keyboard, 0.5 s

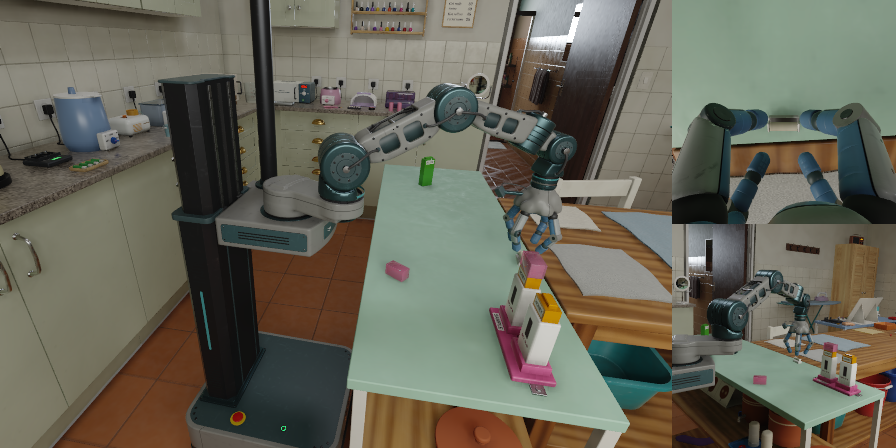R 529 469 880, -1 100 0, 85 1 52, 59, tips 0 -39 158, 39 0 157, 0 39 157, -39 0 157. Base. Camera 534, 1 44 90, 100 -3 0

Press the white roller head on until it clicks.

> f5
